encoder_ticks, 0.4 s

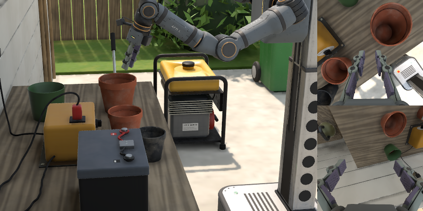R joints 92 -9 41 7 -116 24, 682 -93 434, 27 15 -95, 17 97 20, 106. L joints 58 10 66 21 -107 146, 690 243 229, 30 -22 -93, -58 -81 0, 25. Torso joints 694. Camera 818 2114 757, -12 -93 -35, -99 13 0
3095,1944,2513,2127,730,2326,106,2709,2156,2801,2285,833,3711,25,694

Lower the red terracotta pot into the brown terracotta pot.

3095,1944,2513,2127,731,2327,106,2744,2231,2751,2262,880,3853,25,694
